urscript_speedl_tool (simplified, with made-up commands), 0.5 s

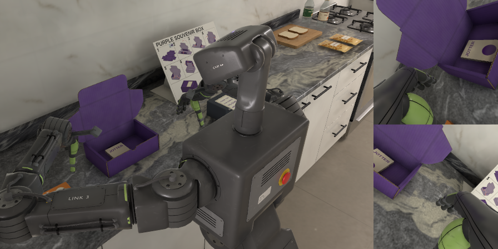R 14 713 1079, 0 100 0, -70 0 72, 96, tips 15 -12 123, 21 106 124, 4 106 125, -12 107 122, -28 104 102. L -370 737 873, -7 100 3, 19 4 -98, 94, tips 15 8 124, 21 -101 126, 4 -102 125, -13 -102 122, -28 -101 104. Base. Camera 1759, 0 57 82, 100 0 0

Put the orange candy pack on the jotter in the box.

right: speedl(in_tool([0.001, 0.000, 0.000, 0.00, 0.00, 0.00]), a=5)
right: rq_move(0)
right: set_thumb([0.000, 0.000, 0.000])
right: set_index([0.000, 0.000, 0.000])
right: set_middle([0.000, 0.000, 0.000])
right: set_ring([0.000, 0.000, 0.000])
right: set_little([0.000, 0.000, 0.000])
left: speedl(in_tool([-0.127, 0.084, 0.090, -0.08, 0.08, -0.97]), a=5)
left: rq_move(5)
left: set_thumb([0.000, 0.000, 0.000])
left: set_index([0.000, 0.000, 0.000])
left: set_middle([0.000, 0.000, 0.000])
left: set_ring([0.000, 0.000, 0.000])
left: set_little([0.000, 0.000, 0.000])
set_base([0.000, 0.000, 0.000])
